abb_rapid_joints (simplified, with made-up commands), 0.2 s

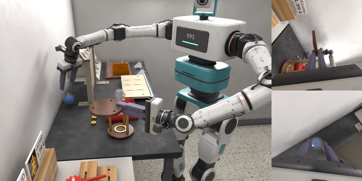R joints 88 34 -91 50 -110 85 86, 644 -416 144, 13 -32 -94, -93 -38 0, 58. L joints 80 49 -110 86 -139 -37 128, 595 84 225, 45 -89 0, 0 0 100, 10. Torso joints 391. Base. Camera 977 748 645, -51 -75 -42, -83 56 0
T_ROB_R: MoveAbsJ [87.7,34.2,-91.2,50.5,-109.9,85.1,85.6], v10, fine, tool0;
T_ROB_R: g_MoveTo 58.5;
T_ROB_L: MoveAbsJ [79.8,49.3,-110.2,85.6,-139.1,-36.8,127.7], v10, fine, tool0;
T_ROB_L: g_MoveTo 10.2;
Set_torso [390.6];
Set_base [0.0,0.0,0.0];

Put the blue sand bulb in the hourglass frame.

T_ROB_R: MoveAbsJ [91.0,35.9,-93.3,58.4,-107.8,86.0,84.3], v200, fine, tool0;
T_ROB_R: g_MoveTo 53.6;
T_ROB_L: MoveAbsJ [79.8,49.4,-110.2,85.7,-139.1,-36.8,127.6], v10, fine, tool0;
T_ROB_L: g_MoveTo 1.4;
